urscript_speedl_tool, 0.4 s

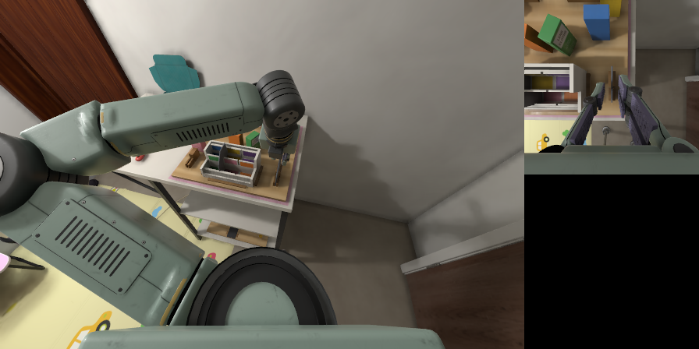R 52 371 373, 10 91 41, 97 1 -25, 22. Base. Camera 502, 0 78 63, 100 0 0

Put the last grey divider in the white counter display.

speedl(in_tool([-0.005, 0.000, 0.020, 0.00, 0.00, 0.00]), a=5)
rq_move(208)
set_base([0.000, 0.000, 0.000])
